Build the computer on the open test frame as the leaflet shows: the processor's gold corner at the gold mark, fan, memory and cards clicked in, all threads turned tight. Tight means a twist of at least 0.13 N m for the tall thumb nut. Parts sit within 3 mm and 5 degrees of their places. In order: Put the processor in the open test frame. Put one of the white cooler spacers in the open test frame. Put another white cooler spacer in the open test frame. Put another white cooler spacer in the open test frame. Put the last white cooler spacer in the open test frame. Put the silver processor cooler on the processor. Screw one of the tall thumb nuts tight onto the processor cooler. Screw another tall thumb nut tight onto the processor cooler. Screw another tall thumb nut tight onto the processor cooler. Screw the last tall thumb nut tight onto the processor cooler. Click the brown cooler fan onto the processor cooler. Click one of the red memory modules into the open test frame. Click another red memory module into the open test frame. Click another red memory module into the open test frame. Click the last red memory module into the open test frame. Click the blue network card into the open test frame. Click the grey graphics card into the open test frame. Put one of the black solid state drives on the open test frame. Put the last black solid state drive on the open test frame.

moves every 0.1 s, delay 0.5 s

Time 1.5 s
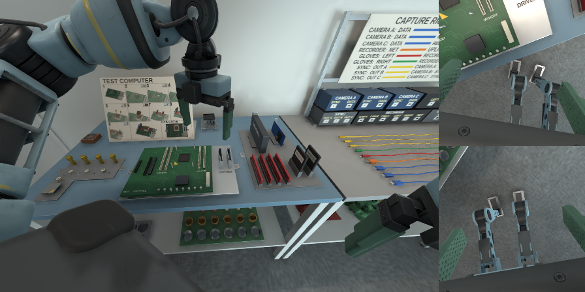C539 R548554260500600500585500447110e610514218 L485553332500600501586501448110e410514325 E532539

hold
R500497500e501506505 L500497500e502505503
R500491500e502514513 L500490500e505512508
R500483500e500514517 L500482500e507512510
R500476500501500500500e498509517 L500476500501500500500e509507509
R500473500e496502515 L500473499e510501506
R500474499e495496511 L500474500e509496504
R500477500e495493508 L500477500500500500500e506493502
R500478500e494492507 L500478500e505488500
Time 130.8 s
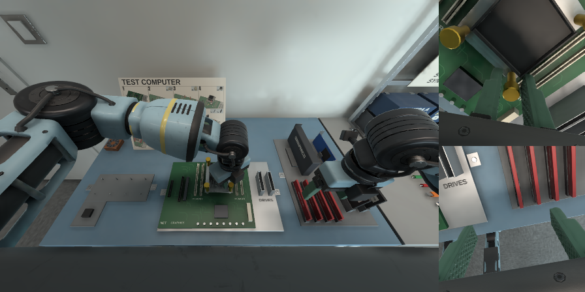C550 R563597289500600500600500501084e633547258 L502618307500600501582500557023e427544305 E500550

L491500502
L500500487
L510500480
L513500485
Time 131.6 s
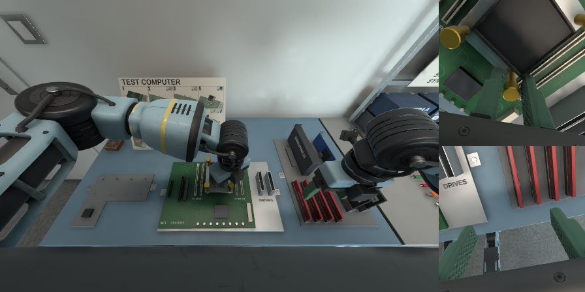C550 R563597289500600500600500501084e633547258 L502618307500600501582500557023e427544305 E500550

L491499502
L500500487
L510500480
L513500486
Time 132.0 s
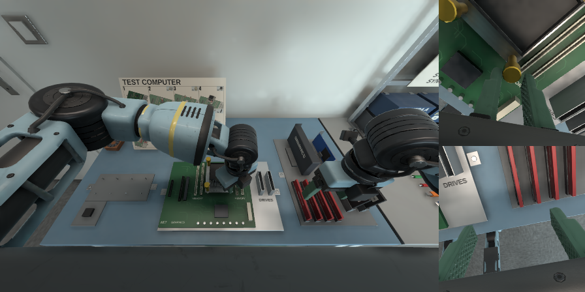C550 R563597289500600500600500501084e633547259 L505618305499600499582501557023e431545305 E500550

L510500499
L500500514500500500500
L491500521
L488500516
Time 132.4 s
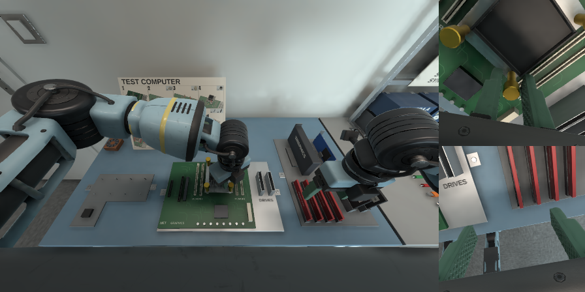C550 R563596289500600500600500501084e633546258 L502618307500600501582500557023e427543305 E500550

L491499502
L500500487
L510500480
L513500485
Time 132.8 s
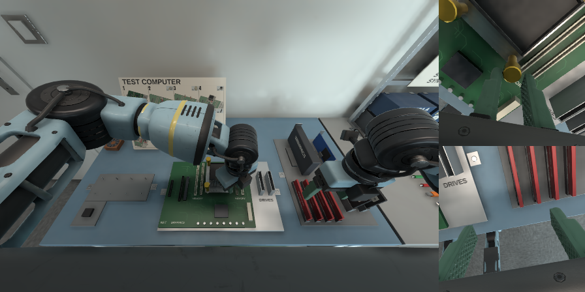C550 R563596289500600500600500501084e633547259 L505618305499600500582501557023e431544305 E500550

L510500499
L500500514
L491500521
L488500516
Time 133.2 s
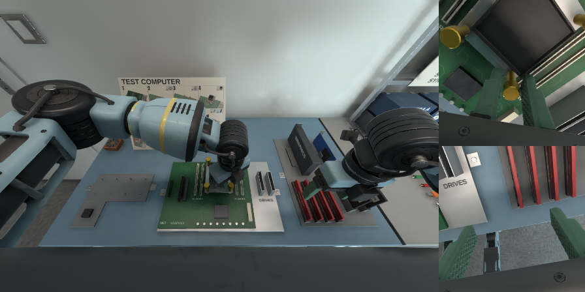C550 R563596289500600500600500501084e633546258 L502617307500600501582499557023e427543305 E500550

L491500502
L501500487
L510500480
L513500485
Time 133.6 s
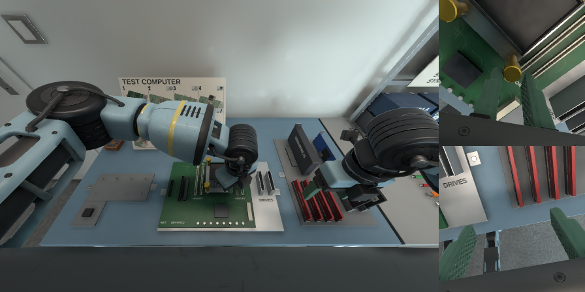C550 R563596289500600500600500501084e633547259 L505618305499600500582501557023e431544305 E500550

L510500499
L500500514
L491500521
L488500516
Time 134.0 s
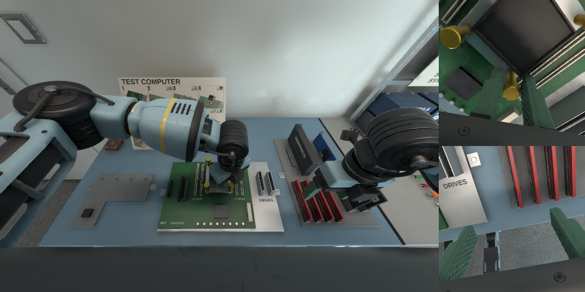C550 R563596289500600500600500501084e633546258 L502618307500600501582499557023e427544305 E500550

L491500502
L500500487e500495500
L510500481
L513500486
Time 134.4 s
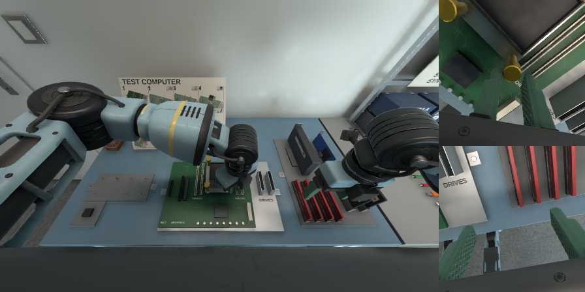C550 R563596289500600500600500501084e633547259 L506618304499600500582500557023e431544305 E500550

L510500499
L500500514
L491500521
L490500518
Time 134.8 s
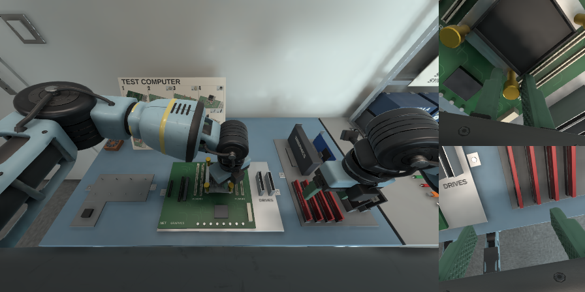C550 R563596289500600500600500501084e633547258 L501618307500600501582500557023e427543305 E500550

L495500506
L501499496
L505500490
L505500493
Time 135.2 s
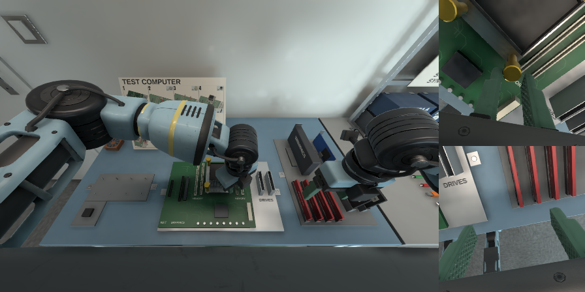C550 R563596289500600500600500501084e633547259 L505618305499600500582501557023e431543305 E500550

hold
hold
hold
L500500500500500500479
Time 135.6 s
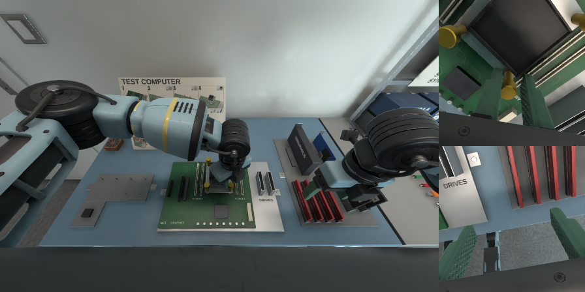C550 R563596289500600500600500501084e633547259 L502618308500600500582500557022e428543305 E500550

hold
hold
hold
L501500500500501500500
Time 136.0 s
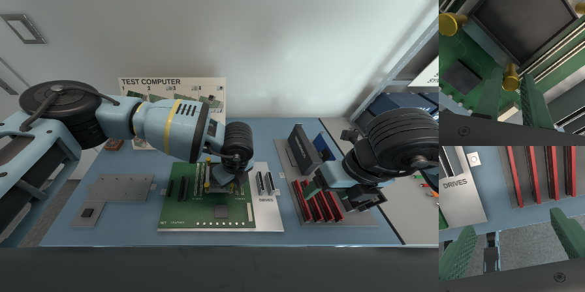C550 R563596289500600500600500501084e633547259 L504618306500600500582500557022e429543305 E500550

L501500500500510500500
L501500500500519500500
L501500500500515500500
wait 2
L501500500500509500500
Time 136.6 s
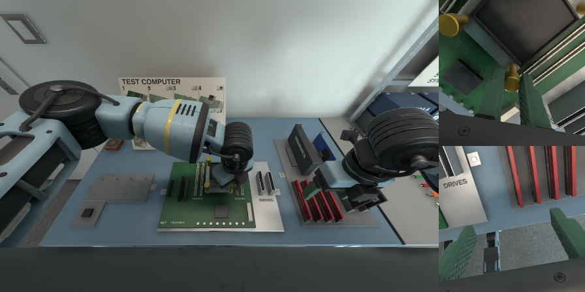C550 R563596289500600500600500501084e633547259 L504618306500600500583500556018e429543305 E500550

L501500500500516500500
L501500500500512500500
L501500500500505500500
hold
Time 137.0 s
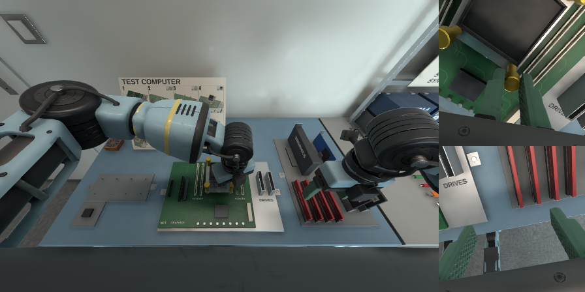C550 R563596289500600500600500501084e633547259 L504618306500600500592500540018e429543305 E500550

hold
L501500500500500500510
L501500500500500500503
L500500500500490500500
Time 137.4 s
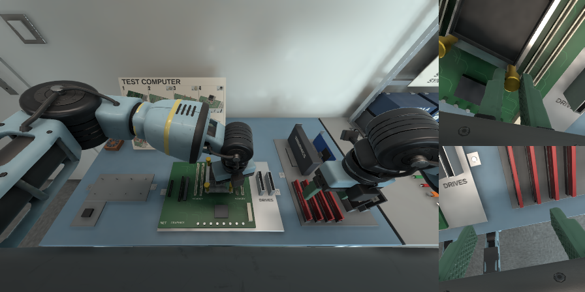C550 R563596289500600500600500501084e633547259 L504618306500600501596500526018e429544305 E500550

L499500500500471500500
L500500500500468500500
L500500500500483500500
hold
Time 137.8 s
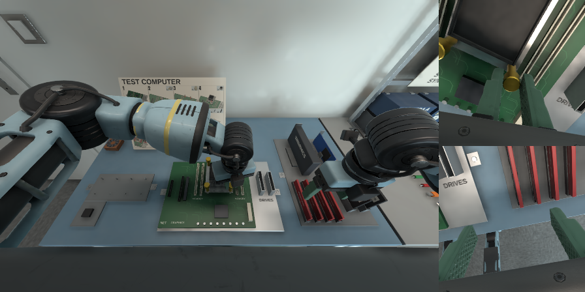C550 R563596289500600500600500501084e633547259 L504618306500600501597500525027e429544305 E500550

hold
L501500494500500500500
L503500490e503496500
L507500494
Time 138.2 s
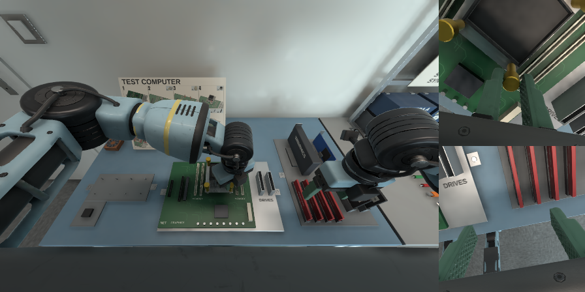C550 R563596289500600500600500501084e633547259 L504618306500600501584500554021e429544305 E500550

L508500501
L500500512
L492500520
L488499516
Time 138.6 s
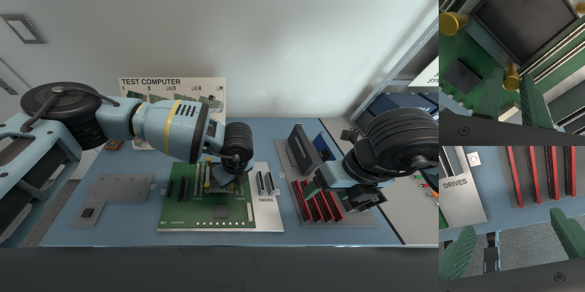C550 R563596289500600500600500501084e633547259 L504618305500600501582500557021e429544305 E500550

L490499504
L500500489
L510501480
L513501485
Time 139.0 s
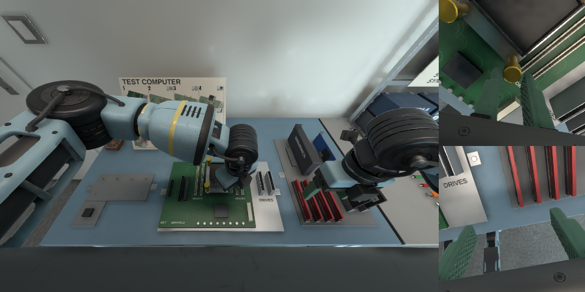C550 R563596289500600500600500501084e633547259 L506618304499600500582501557022e431544305 E500550

L511500498
L500499513
L492499521
L490499518
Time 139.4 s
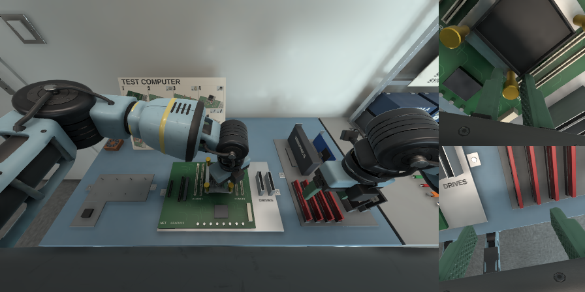C550 R563596289500600500600500501084e633547258 L502617307500600501582499557022e427543304 E500550

L495500507
L501500497
L505500492
L505500493
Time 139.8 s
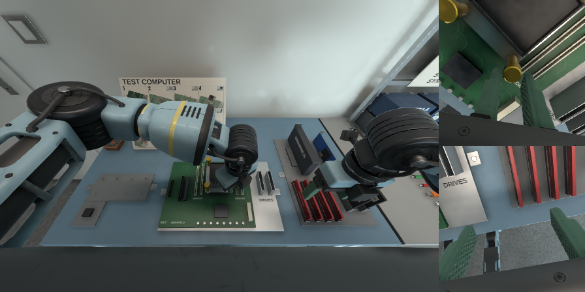C550 R563596289500600500600500501084e633547259 L506618304499600500582501557022e431544305 E500550

L502500497
hold
hold
L500500500500500500479
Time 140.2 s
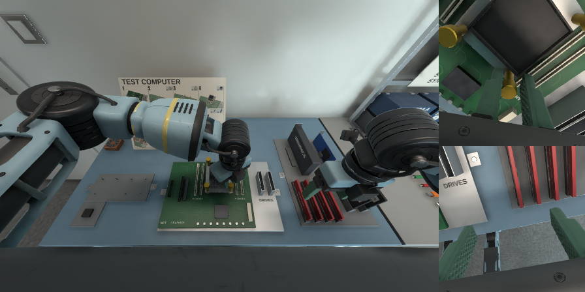C550 R563596289500600500600500501084e633547259 L502618308500600500582500557021e428544305 E500550

hold
hold
hold
L501500501500502500500
L501500501500511500500
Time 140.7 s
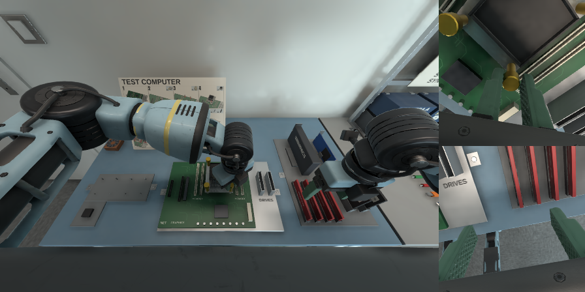C550 R563596289500600500600500501084e633547259 L504618306500600501582500557021e429544305 E500550

L501500501500519500500
L501500501500515499500
hold
hold
